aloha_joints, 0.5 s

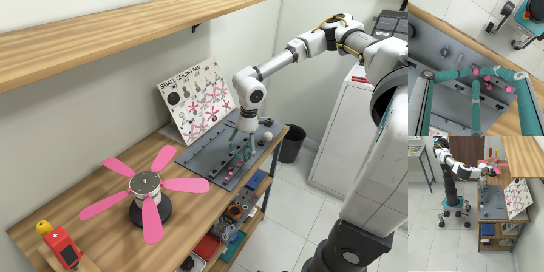R joints 94 56 -117 111 -98 66 146, 419 -222 855, 0 0 -100, 0 100 0, 19, tips 0 -16 199, 14 8 199, -14 8 199. Torso joints 410. Base. Camera 95 470 1544, 47 -63 -61, -80 -60 0
[1.635, 0.979, -2.048, 1.935, -1.714, 1.152, 2.549, 0.11, 0.000, -0.016, 0.199, 0.014, 0.008, 0.199, -0.014, 0.008, 0.199, 0.410, 0.000, 0.000, 0.000]

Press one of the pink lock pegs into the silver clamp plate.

[1.602, 0.967, -2.054, 1.913, -1.736, 1.126, 2.551, 0.11, 0.000, -0.016, 0.199, 0.013, 0.008, 0.199, -0.014, 0.008, 0.199, 0.410, 0.000, 0.000, 0.000]
